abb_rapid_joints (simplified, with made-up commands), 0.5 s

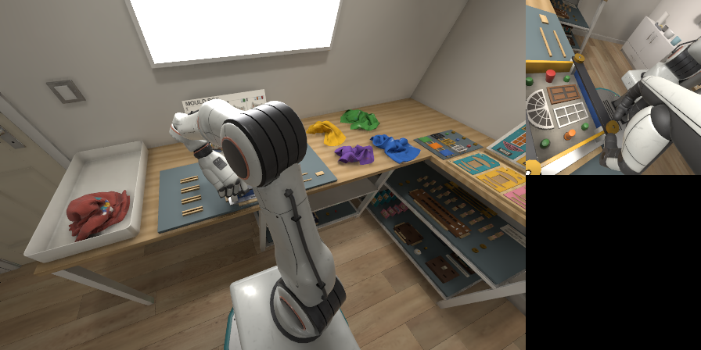R joints -20 21 97 -50 119 124, 479 95 83, 0 1 -100, -80 -61 -1, 16, tips 24 40 154, 24 92 157, 9 64 89, -14 61 80, -31 60 72. Torso joints 403. Base. Camera 16 131 669, 64 -23 -74, -34 -94 0
MoveAbsJ [-20.3,21.4,97.2,-50.1,119.1,124.5], v10, fine, tool0;
g_MoveTo 16.2;
Set_thumb [24.0,40.2,154.5];
Set_index [24.3,91.9,156.9];
Set_middle [9.2,63.6,89.2];
Set_ring [-14.3,61.0,79.6];
Set_little [-31.0,59.7,72.2];
Set_torso [403.0];
Set_base [0.0,0.0,0.0];

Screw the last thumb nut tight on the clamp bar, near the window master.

MoveAbsJ [-30.5,4.2,119.8,-62.3,86.5,97.9], v200, fine, tool0;
g_MoveTo 15.3;
Set_thumb [24.2,40.6,154.5];
Set_index [24.1,92.3,156.9];
Set_middle [9.2,61.4,104.7];
Set_ring [-13.9,57.4,89.1];
Set_little [-30.9,56.4,79.7];
Set_base [-0.1,-0.1,0.0];
